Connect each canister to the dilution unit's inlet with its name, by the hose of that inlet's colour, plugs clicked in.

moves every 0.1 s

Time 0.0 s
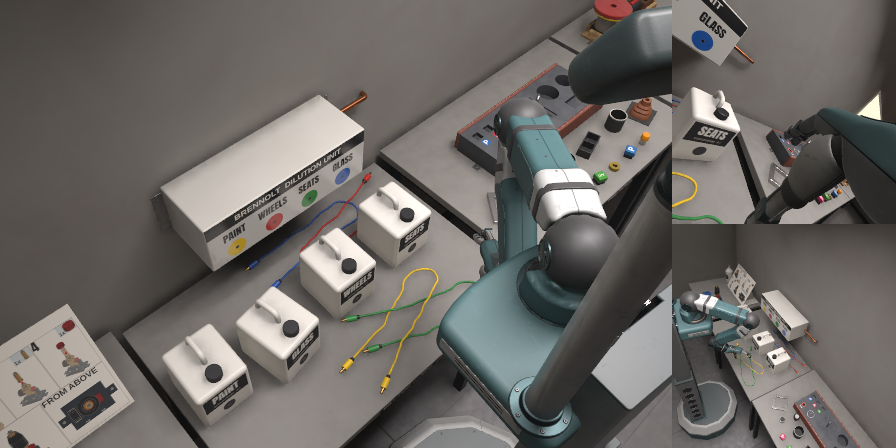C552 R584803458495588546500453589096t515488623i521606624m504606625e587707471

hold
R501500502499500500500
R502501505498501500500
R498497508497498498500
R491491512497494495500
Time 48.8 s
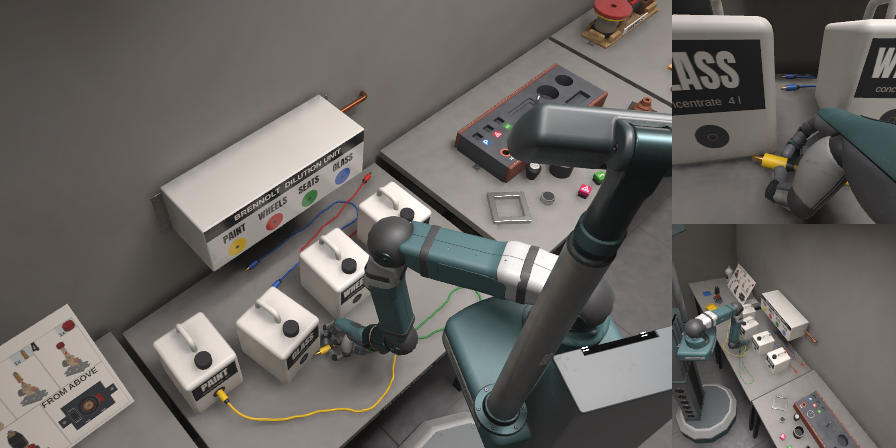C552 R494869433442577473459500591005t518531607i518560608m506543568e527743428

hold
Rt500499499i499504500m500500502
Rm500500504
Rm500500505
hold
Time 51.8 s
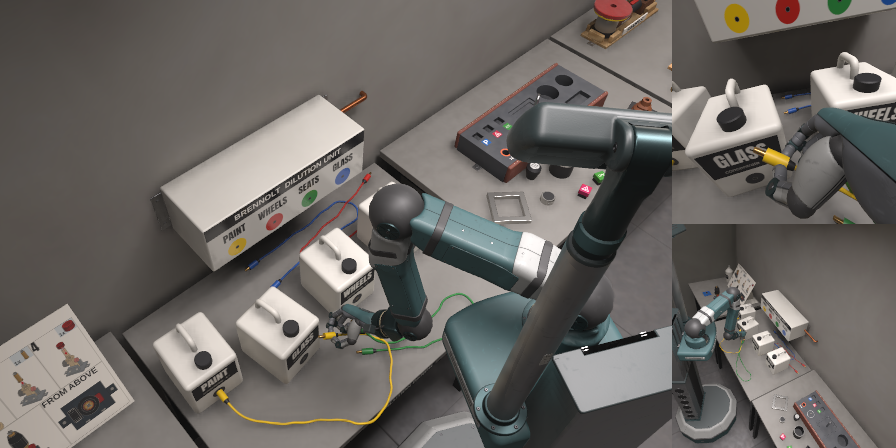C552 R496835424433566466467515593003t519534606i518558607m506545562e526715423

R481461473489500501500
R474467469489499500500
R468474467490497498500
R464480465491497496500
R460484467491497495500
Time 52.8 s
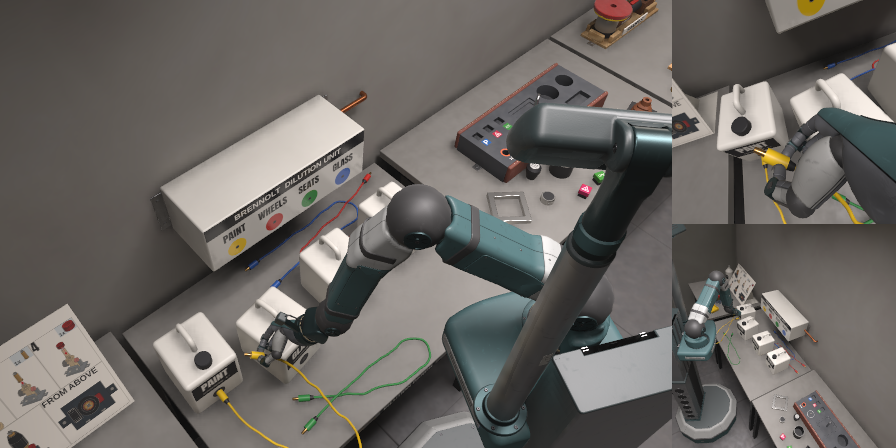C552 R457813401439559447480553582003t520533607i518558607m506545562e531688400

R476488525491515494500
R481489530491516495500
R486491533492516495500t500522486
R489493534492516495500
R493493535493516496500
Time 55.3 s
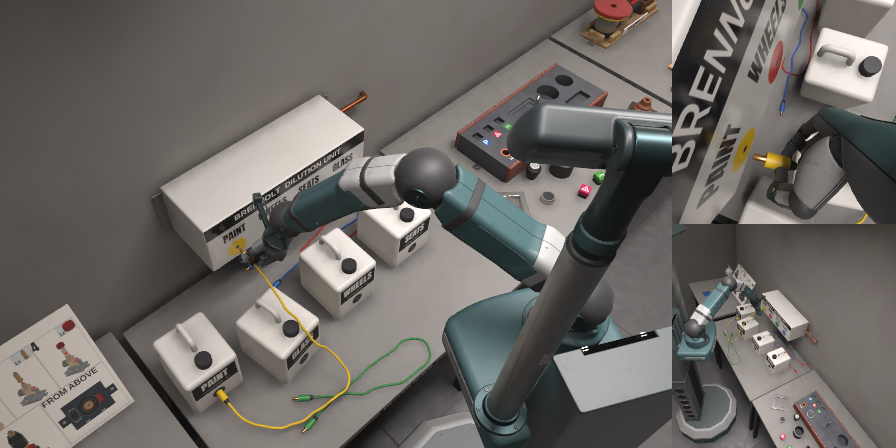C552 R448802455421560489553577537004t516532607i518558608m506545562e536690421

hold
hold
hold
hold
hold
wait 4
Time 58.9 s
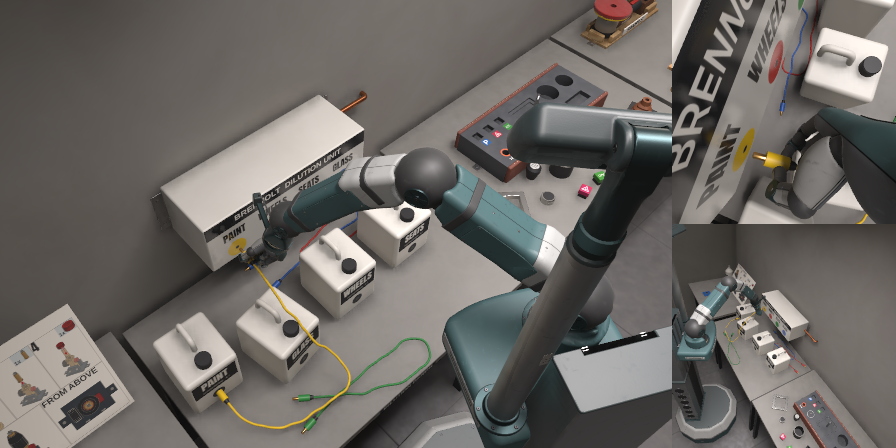C552 R448802455421560489553577537005t518532607i518558608m506545562e536690421

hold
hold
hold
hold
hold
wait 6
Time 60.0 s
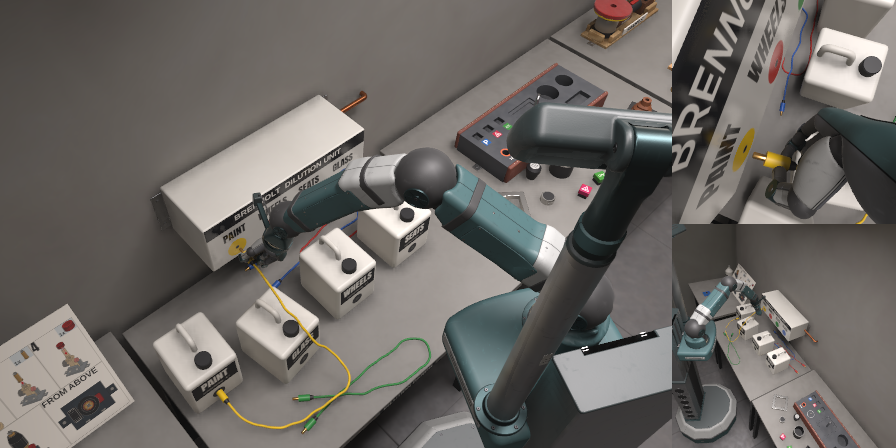C552 R448802455421560489553577537005t518532607i518558608m506545562e536690421

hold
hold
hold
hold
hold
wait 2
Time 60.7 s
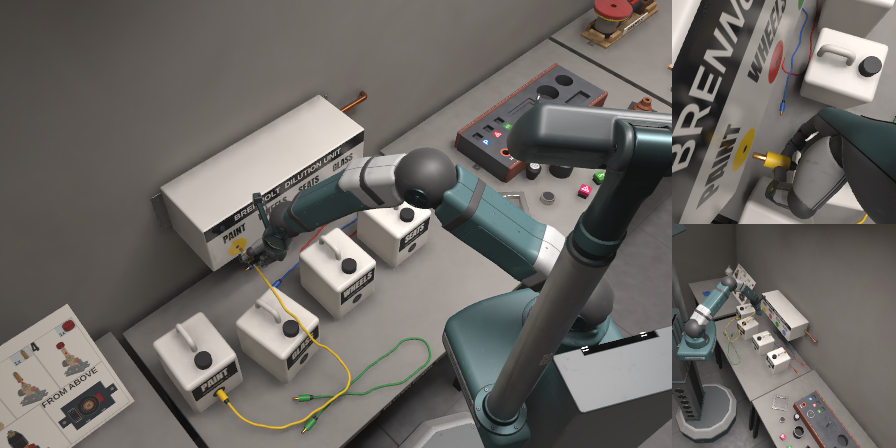C552 R448802455421560489553577537005t518532607i518558608m506545562e536690421

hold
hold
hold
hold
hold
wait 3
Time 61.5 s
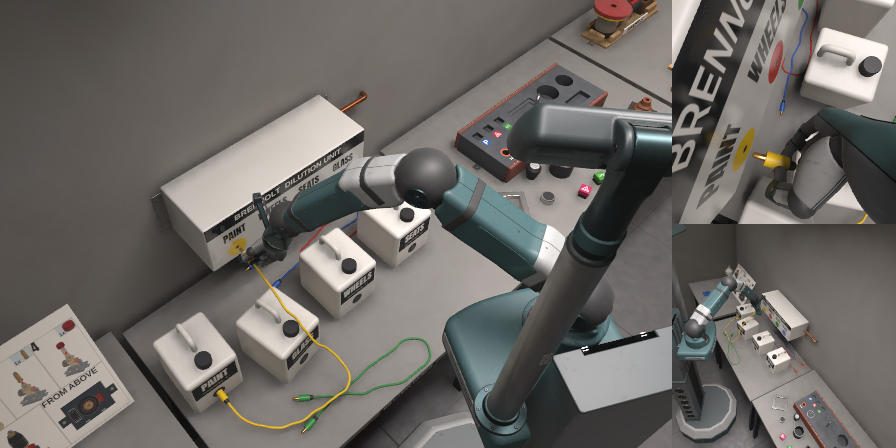C552 R448802455421560489553577537005t518532607i518558608m506545562e536690421

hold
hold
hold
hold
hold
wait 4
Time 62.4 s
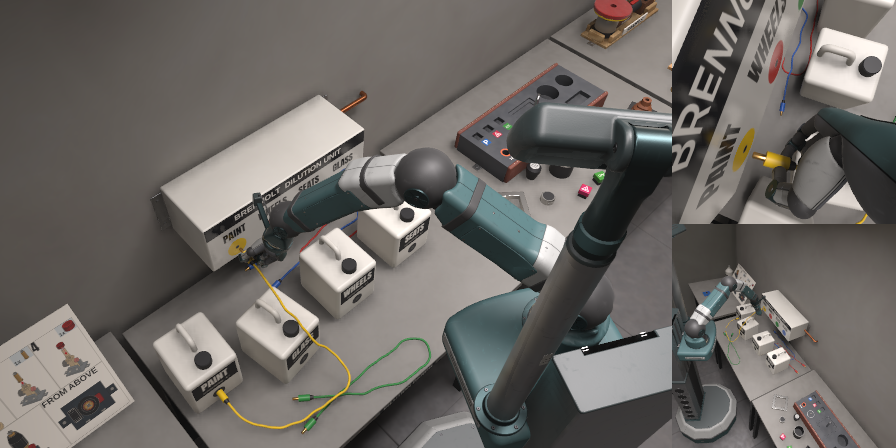C552 R448802455421560489553577537005t518532607i518558608m506545562e536690421

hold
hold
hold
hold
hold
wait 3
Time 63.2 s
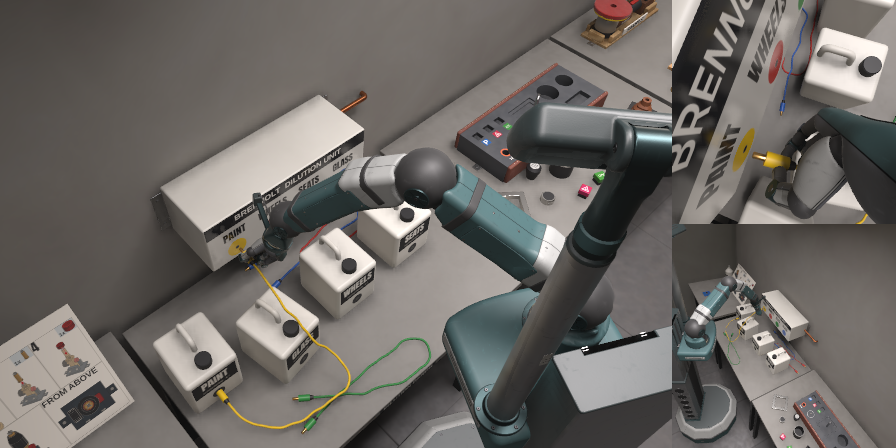C552 R448802455421560489553577537005t518532607i518558608m506545562e536690421

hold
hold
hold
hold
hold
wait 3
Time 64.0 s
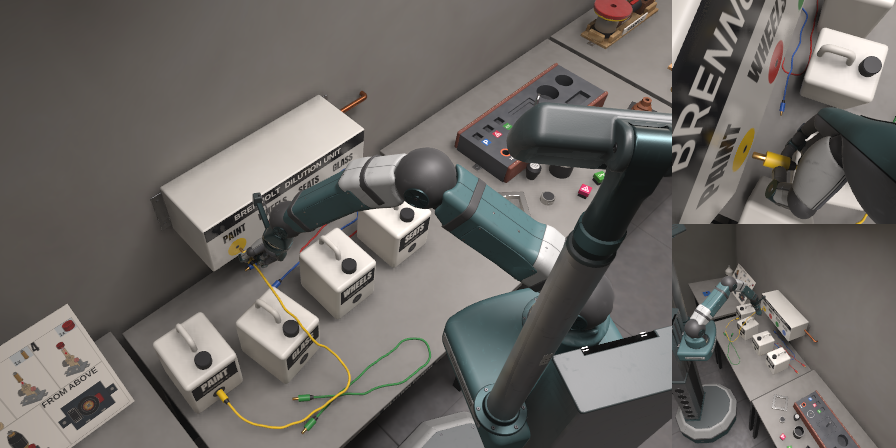C552 R448802455421560489553577537005t518532607i518558608m506545562e536690421

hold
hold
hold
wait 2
R500499500498502497500t499511493
R500498501496504494500
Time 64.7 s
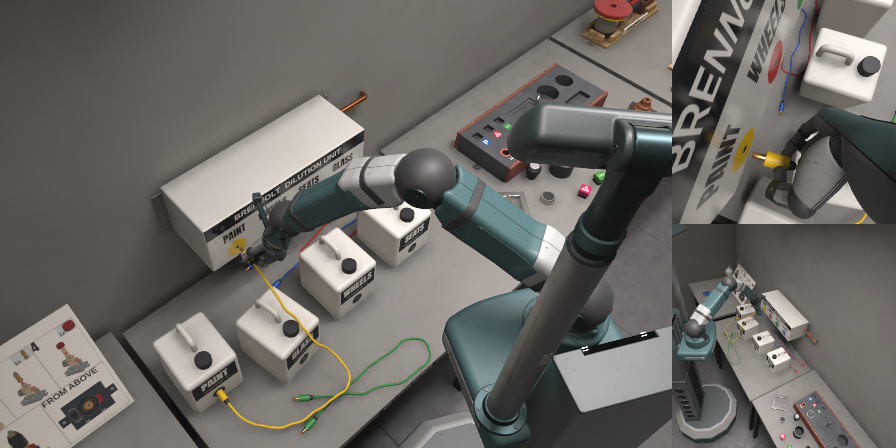C552 R448802455422561489554576535005t517532607i518558608m506545562e536690421

R498498503496504494500
R496498505497503496500
hold
hold
R500499500500500500500
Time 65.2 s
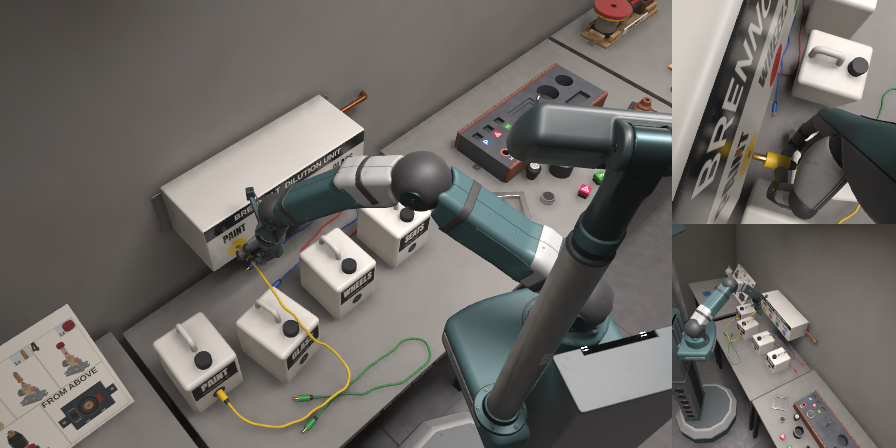C552 R447802456425566490561574530004t516532607i518558608m506545562e534693421

hold
hold
hold
hold
hold
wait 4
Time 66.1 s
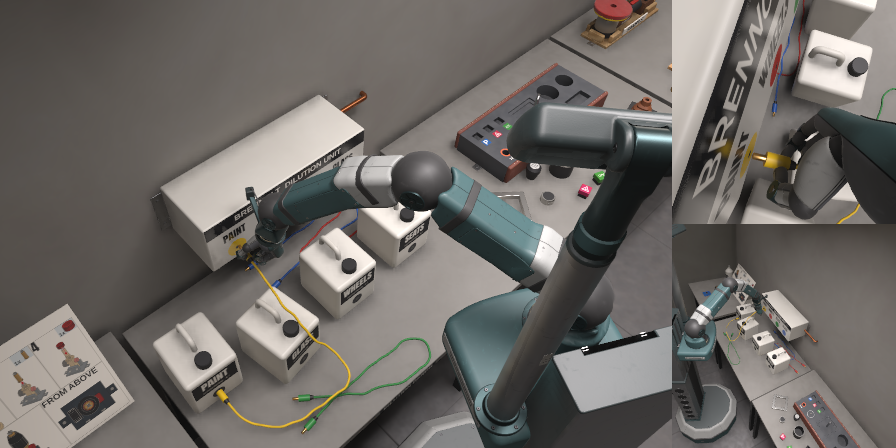C552 R447802456425566490561574530004t516532607i518558608m506545562e534693422

R499504501
R499507501
R499505501
R500502500
hold
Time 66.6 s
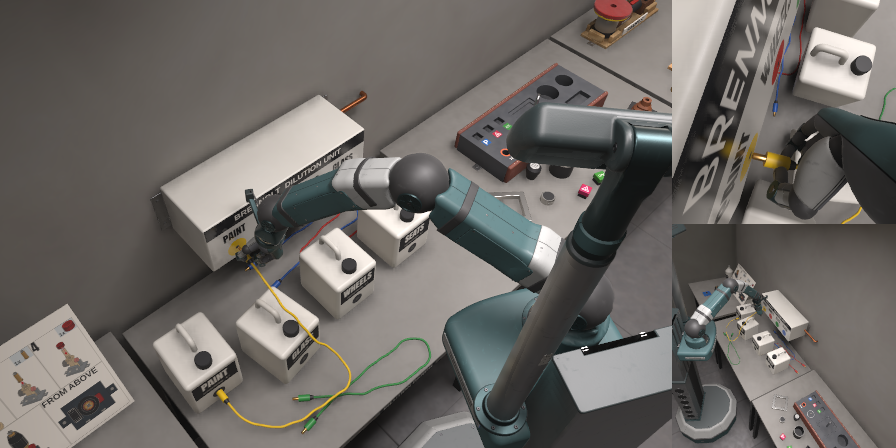C552 R447804457425566490561574530004t516532607i518558608m506545562e534694422

hold
hold
Rt501511494
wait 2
R499500501
R498500502
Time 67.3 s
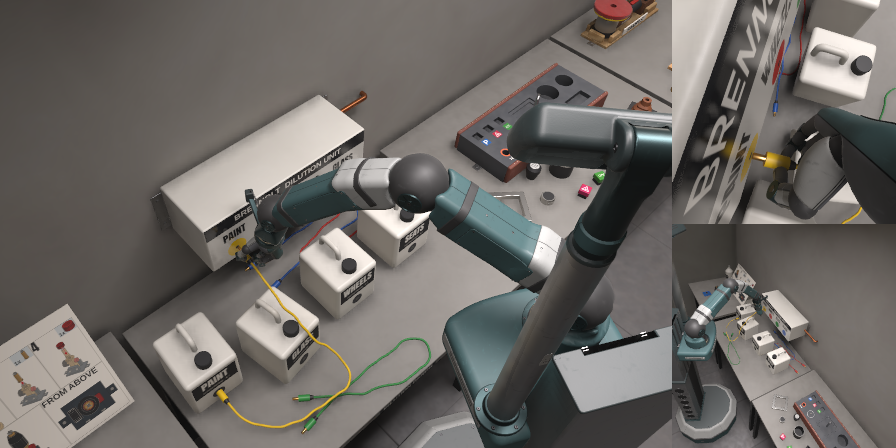C552 R447804457425566490561574530004t517532607i518558608m506545562e534695422

R497500503
R497498504
R498496504
R498495504500501500500t502512493i502488493
Rt503514492i503486492
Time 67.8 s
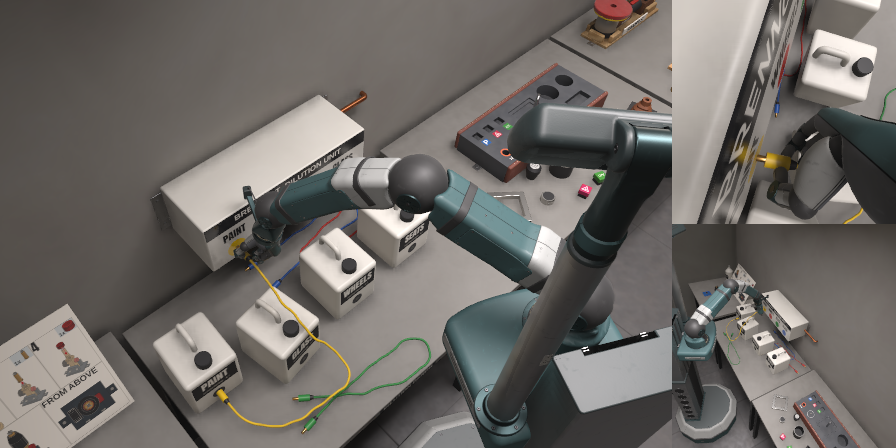C552 R446803458425566491561573529004t516532607i518559607m506545562e533695423

R498497502t503517490i504484490
Rt503519488i504482489
Rt503521487i504480488
Rt504523485i505479486
Rt503523485
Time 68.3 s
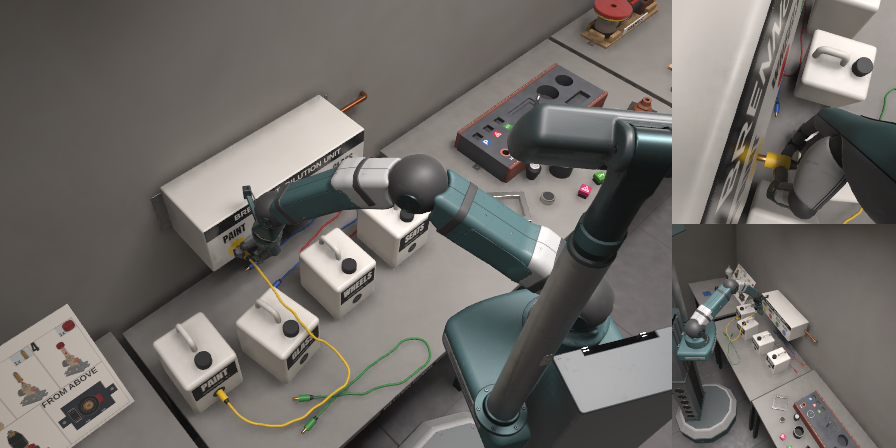C552 R446803458425566491561573529004t517533607i518558607m506545562e533695423

R498498503499503500500
R497498504498505499500
R492498510
R487499515
R489498513
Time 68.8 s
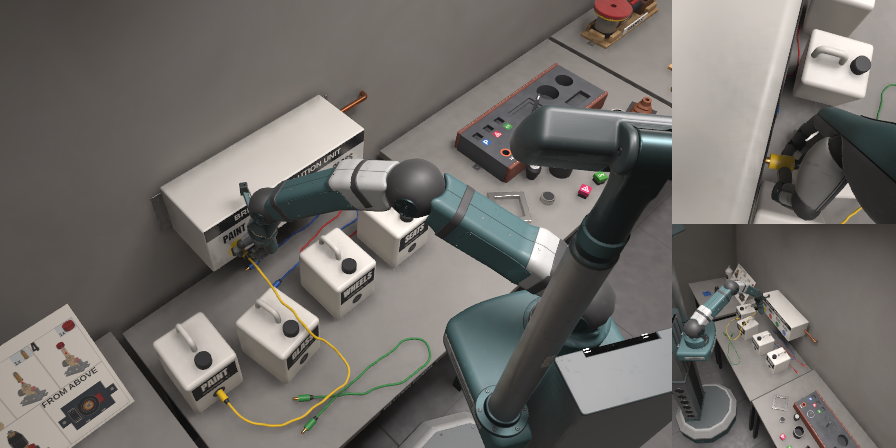C552 R444803460426567493564573525002t512535605i518559607m506545562e532699423

hold
R495499505
R499499502500500501500
R499499501
hold
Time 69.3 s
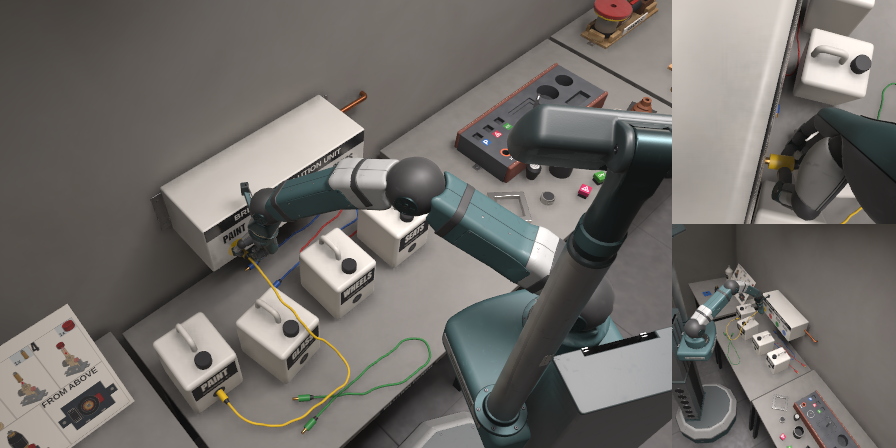C552 R444802460426567493563573525002t512535606i518558607m506545562e533698423

hold
R499499501t506516491i504483491
R500500501t502506497i501494497
R500500501t500499500i500501500
R500500501500500501500t500497500i500503500
R501500500503498506500t500495500i500504500
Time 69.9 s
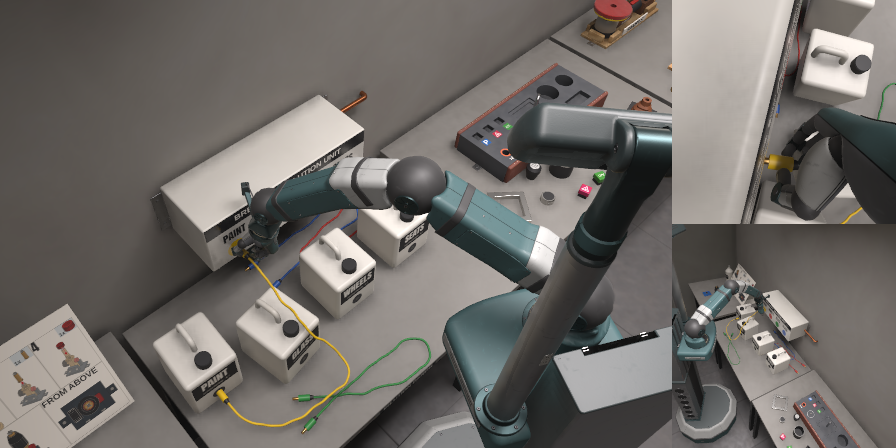C552 R444802460425566493563574525005t512533607i518561608m506545562e533697423

R502500498507495512500t502492500i499507500m500499505
R504499497508494514500t504493500m500498507
R504498497508495513500t504498500i499503500m500498507
R502499498505497508500m500500506
Rm500500505
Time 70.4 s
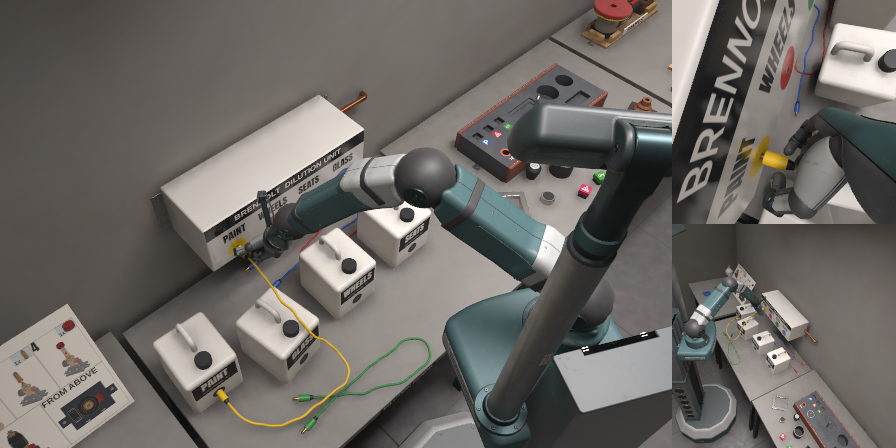C552 R445801459414550494544581539014t516526607i517567608m506543571e536691422

hold
Rm500500502
hold
R500501501
Rt501505500i501495500
R500501501
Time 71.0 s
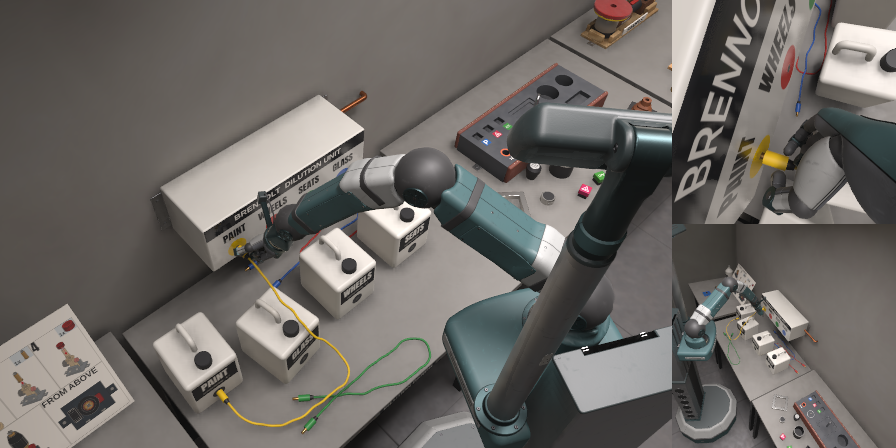C552 R445802459414550494544581539012t517527607i517566608m506543574e536691422

Ri501495500
Ri500495500
Rt500501500i500495500
Rt500502500i499500500
Rt501507496i502492496m500500499
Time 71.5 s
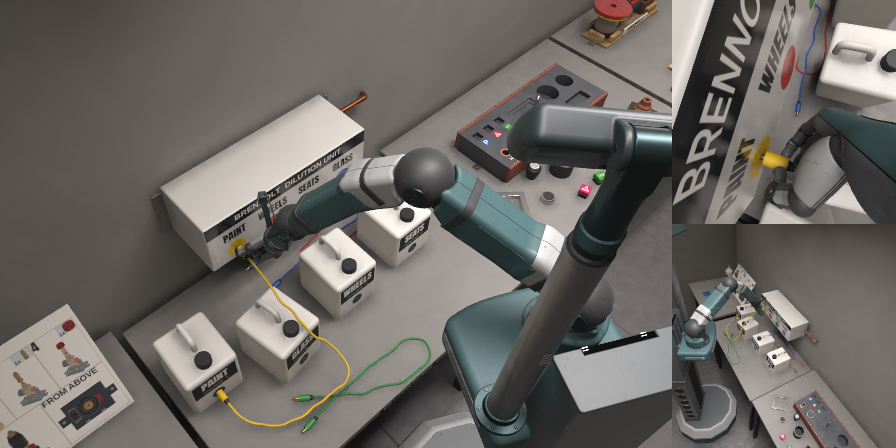C552 R445802459414550494544581539005t518531607i518560608m506543574e536691422

Rt502515492i503485491m500500497
Rt503521487i505479486
Rt503522487i504479486m500500497
Rt502520488i503480487m500500497
Ri505479486m500500497
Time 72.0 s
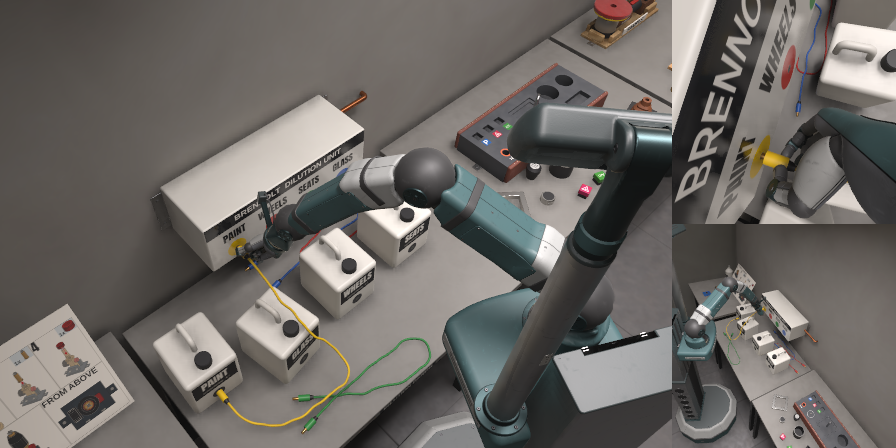C552 R445802459414550494544581540003t518533606i518559608m506543570e536691422

Rt503521486i505479485m500500497
Rm500500497
R500499500498501498500m500500497
R499498501497502495500
R493499508m500501497
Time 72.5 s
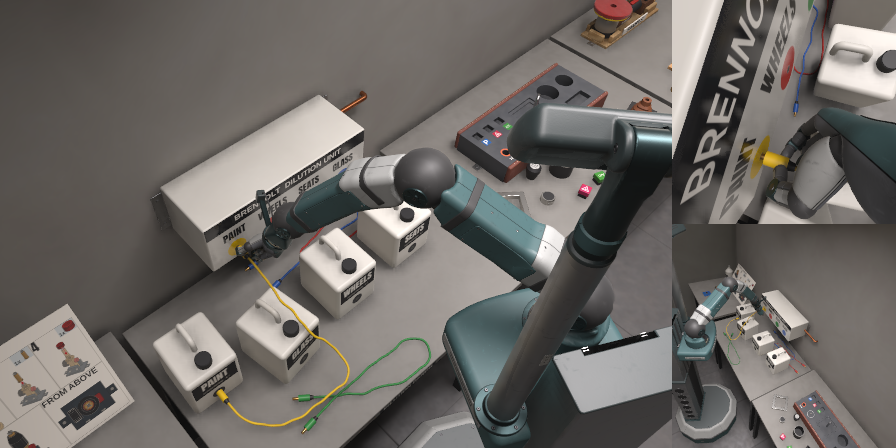C552 R445801459415552494546580538003t518533606i518559608m507543566e535691422

R487500515
R488499515
R492500510500500500500
R497500504
R501500500
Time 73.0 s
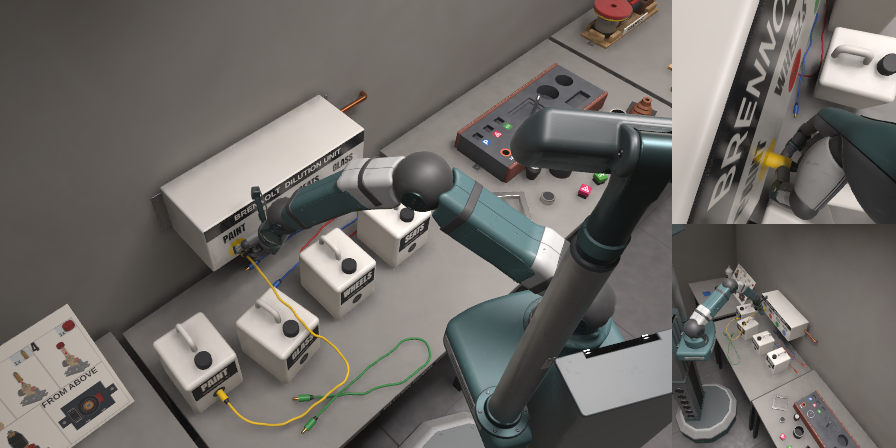C552 R444801461416554494548579537003t515534606i518559608m507544563e535693423

R502500499
R501500500
hold
R500500501
R500500500
R501500500
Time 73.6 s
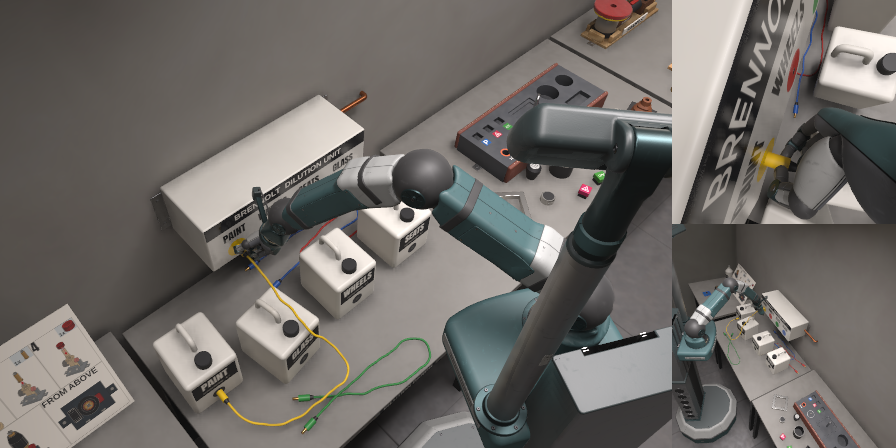C552 R444801461416554494548579537003t516534607i518559608m507544563e535692423

R502500499
hold
hold
Rt502517490i503483489
Rt501506497i501494497
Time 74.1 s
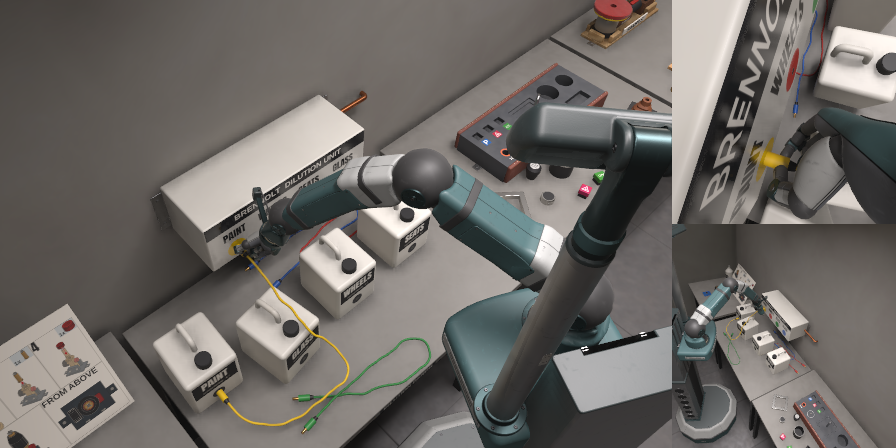C552 R444801460416554494548579537003t517534607i519559608m507544563e535692422

Rt500499500i500501500
Rt500497500i499503500
Rt500495500i499505500
Rt499489501i498511499m500499505
Ri499509499m500499507
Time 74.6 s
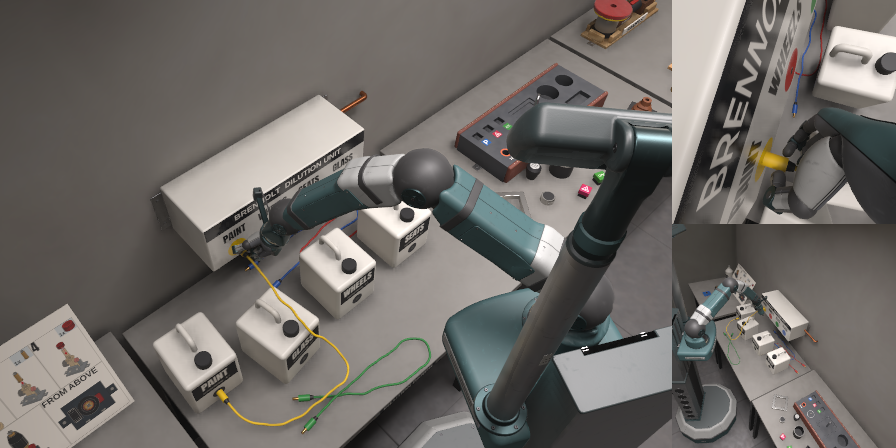C552 R444801460416554494548579537016t517525608i517567608m507543566e535692422

R501499500t500497499i499505499m500499507
R504496500m500500506
R509491500500501500500
R517482501500502500500m500501503
R522477502500502500500
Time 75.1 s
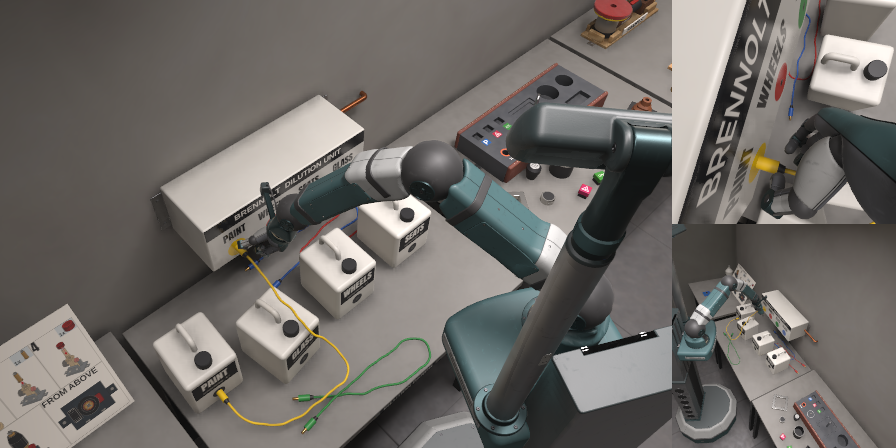C552 R450796461416554495549580536018t517524606i517570608m507544574e538687422

R515484501
R505495500
hold
hold
R513496502502497500500t499494500i499506500
